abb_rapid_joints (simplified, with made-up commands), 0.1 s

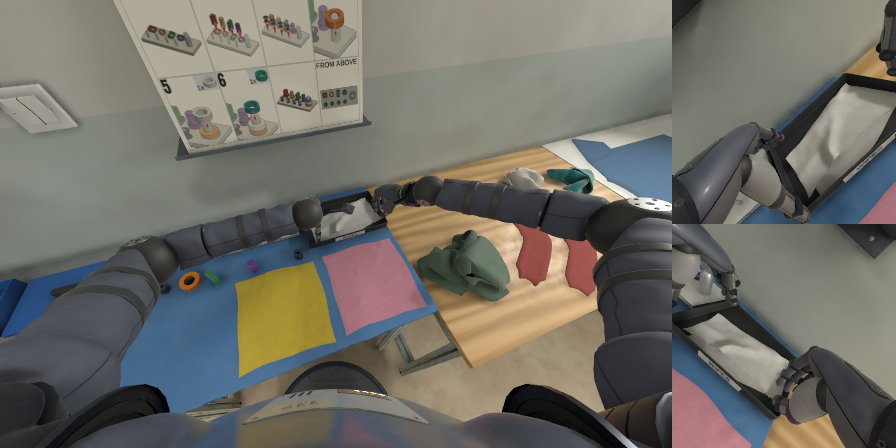R joints 78 43 -102 91 55 -32 39, 613 -145 102, 6 7 -100, 87 49 9, 12, tips 15 33 124, 21 60 125, 4 60 125, -12 61 122, -28 63 109. L joints 56 25 -80 96 18 -78 83, 582 64 85, 9 -2 -100, -98 -15 -9, 96, tips 15 10 124, 21 -104 125, 4 -103 125, -13 -103 122, -28 -100 105. Torso joints 756. Base. Head 0 52. Camera 125 0 660, 62 0 -79, 0 -100 0
T_ROB_R: MoveAbsJ [77.5,42.7,-102.1,90.6,55.2,-31.5,38.6], v10, fine, tool0;
T_ROB_R: g_MoveTo 11.9;
T_ROB_R: Set_thumb [14.9,33.5,124.1];
T_ROB_R: Set_index [20.7,60.4,125.4];
T_ROB_R: Set_middle [4.1,60.2,125.0];
T_ROB_R: Set_ring [-12.5,61.2,121.7];
T_ROB_R: Set_little [-27.6,63.0,109.4];
T_ROB_L: MoveAbsJ [56.4,25.2,-79.5,95.7,18.2,-78.4,82.6], v10, fine, tool0;
T_ROB_L: g_MoveTo 96.0;
T_ROB_L: Set_thumb [15.1,10.2,123.7];
T_ROB_L: Set_index [21.1,-104.5,124.7];
T_ROB_L: Set_middle [4.0,-102.8,125.1];
T_ROB_L: Set_ring [-12.5,-103.3,122.2];
T_ROB_L: Set_little [-28.5,-100.0,104.7];
Set_torso [755.6];
Set_base [0.0,0.0,0.0];
Set_head [0.0,52.0];

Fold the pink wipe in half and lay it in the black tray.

T_ROB_R: g_MoveTo 17.5;
T_ROB_R: Set_thumb [14.9,28.5,124.1];
T_ROB_R: Set_index [20.7,65.4,125.4];
T_ROB_R: Set_middle [4.1,65.2,125.0];
T_ROB_R: Set_ring [-12.5,65.2,121.7];
T_ROB_R: Set_little [-27.6,68.0,109.4];
T_ROB_L: MoveAbsJ [56.4,25.1,-79.5,95.9,18.2,-78.7,82.7], v10, fine, tool0;
T_ROB_L: g_MoveTo 93.5;
T_ROB_L: Set_thumb [15.1,4.2,124.7];
T_ROB_L: Set_index [21.1,-100.5,125.7];
T_ROB_L: Set_middle [4.0,-97.8,125.1];
T_ROB_L: Set_ring [-12.5,-100.3,121.2];
T_ROB_L: Set_little [-27.5,-100.0,104.7];
